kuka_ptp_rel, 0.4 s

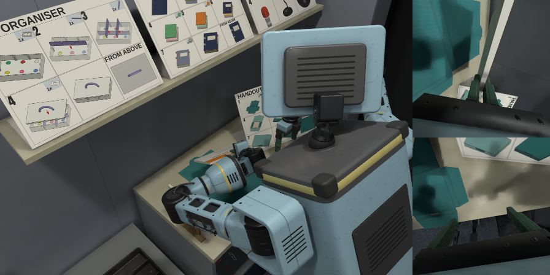R joints 132 56 -109 126 97 -78 60, 403 -230 150, -1 6 -100, 13 -99 -6, 110. L joints 93 19 -86 123 12 -94 172, 495 -17 157, 83 -20 -53, 51 -12 85, 9. Torso joints 419. Base. Camera -267 628 1063, 64 -43 -63, -60 -80 -6

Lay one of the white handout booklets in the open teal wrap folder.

R: PTP_REL {A1 0.16, A2 0.57, A3 0.00, A4 0.62, A5 -0.12, A6 -0.02, A7 0.09}
L: PTP_REL {A1 0.00, A2 -0.38, A3 -0.03, A4 0.24, A5 -0.17, A6 -0.65, A7 0.02}
L: GRIP(0.3)
SET_base({forward -5.4, left -4.7, turn_left 1.05})
